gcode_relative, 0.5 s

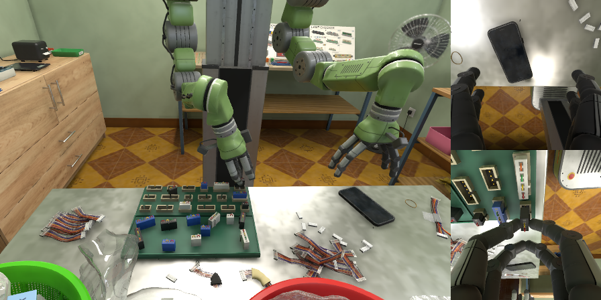R 435 -2 65, 3 40 -92, -100 5 -1, 8, tips 19 -12 146, 18 12 146, -18 4 145, -18 -5 145. L 467 302 117, 0 0 -100, 0 -100 0, 126, tips 18 74 147, 18 -74 147, -18 -74 147, -18 74 147. Base. Camera 998 -104 490, -85 6 -51, 5 100 4

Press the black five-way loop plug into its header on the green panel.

T1 G91 G1 X-1.6 Y1.5 Z-2.6 A0.3 B0.4 C2.0 S0.0
